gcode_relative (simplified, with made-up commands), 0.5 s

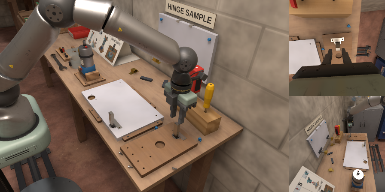R 522 -359 109, 1 0 -100, 0 -100 0, 31. Camera 90 -778 624, 46 67 -58, 83 -56 1

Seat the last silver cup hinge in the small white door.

G91 G1 X0.3 Y-4.3 Z-33.8 A0.3 B0.3 C0.0 S31.0
